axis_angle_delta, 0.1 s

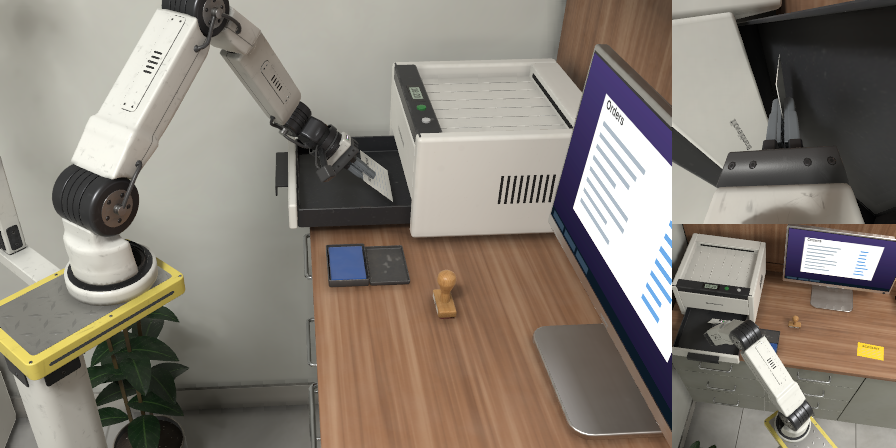R 656 -55 86, 49 -58 -65, -45 46 -76, 1. Camera -328 -849 811, 62 55 -55, 66 -75 0

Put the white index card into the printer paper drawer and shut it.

position: 0.6 -0.5 -1.6; rotation: 0.72 0.21 0.67 2.1; gripper: 0.0
